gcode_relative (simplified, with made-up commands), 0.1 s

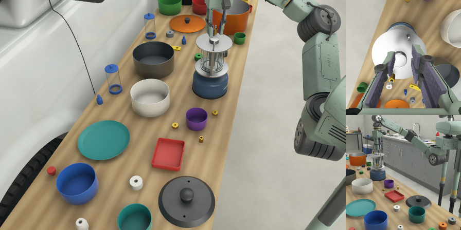R 726 -131 299, -1 1 -100, 51 86 1, 29. Base. Camera 108 636 847, 52 -47 -71, -68 -74 -1

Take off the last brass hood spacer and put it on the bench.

G91 G1 X13.7 Y-16.0 Z-0.7
